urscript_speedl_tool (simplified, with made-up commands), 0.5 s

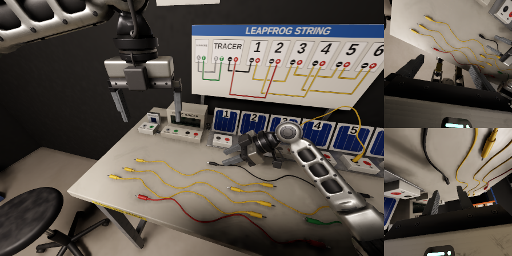R 128 380 327, -68 71 18, -27 -1 -96, 43. L -93 164 266, 0 100 0, 100 0 0, 110. Base. Head 0 37. Camera 440, 0 60 80, 100 0 0

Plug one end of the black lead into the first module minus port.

right: speedl(in_tool([0.002, 0.000, 0.011, 0.00, -0.01, 0.00]), a=5)
right: rq_move(156)
left: speedl(in_tool([0.000, 0.000, 0.000, 0.00, 0.00, 0.00]), a=5)
left: rq_move(0)
set_base([0.000, 0.000, 0.000])
set_head([0.00, 0.00])
